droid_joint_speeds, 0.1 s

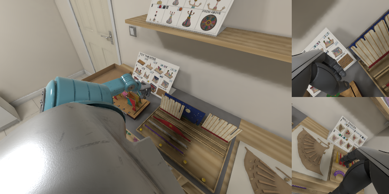R joints 10 26 14 133 31 -105 8, 395 -339 1074, 0 0 -100, 100 0 0, 96, tips 15 -12 123, 21 106 124, 4 106 125. L joints -31 46 28 111 35 -50 26, 346 535 950, 10 4 -99, -92 -37 -11, 13, tips 15 -33 125, 21 -61 125, 4 -61 125. Torso joints 428. Base. Head 60 45. Camera 74 70 1487, 35 61 -71, 87 -50 0

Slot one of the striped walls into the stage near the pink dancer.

[0.01, 0.00, -0.01, -0.01, 0.00, 0.00, 0.00, 0.00, 0.000, 0.000, 0.000, 0.000, 0.000, 0.000, 0.000, 0.000, 0.000, 0.86, 0.01, -0.73, 0.02, -0.46, -0.46, 0.37, 0.86, 0.000, 0.000, 0.000, 0.000, 0.000, 0.000, 0.000, 0.000, 0.000, 0.000, 0.000, 0.000, 0.00, 0.00, 0.00]
